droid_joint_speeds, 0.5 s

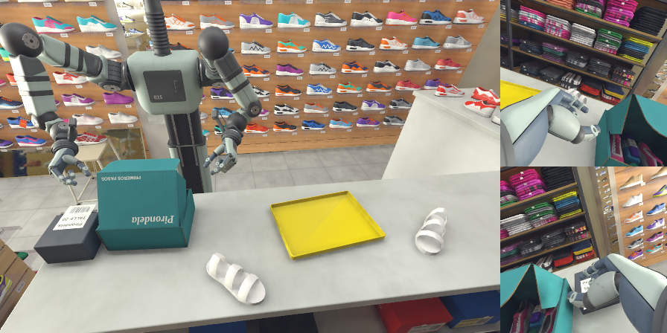R joints 132 22 -15 123 -58 37 9, 543 -189 165, 45 80 -40, 87 -50 -1, 17, tips 13 19 105, 12 60 106, 6 36 62, -8 34 55. L joints 125 -3 -32 123 -79 49 19, 540 178 165, 47 -78 -41, -86 -52 1, 16, tips 13 -19 104, 13 -60 105, 6 -36 62, -8 -34 55. Torso joints 834. Base. Camera 1114 237 586, -80 8 -59, 11 99 -1

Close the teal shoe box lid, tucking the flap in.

[0.05, 0.01, -0.06, -0.13, 0.00, -0.22, 0.08, 0.80, 0.000, 0.000, 0.000, 0.000, 0.000, 0.000, 0.000, 0.000, 0.000, 0.000, 0.000, 0.000, 0.05, 0.12, -0.01, -0.12, 0.05, -0.21, 0.01, 0.80, 0.000, 0.000, 0.000, 0.000, 0.000, 0.000, 0.000, 0.000, 0.000, 0.000, 0.000, 0.000, 0.002, 0.000, 0.000, 0.000]
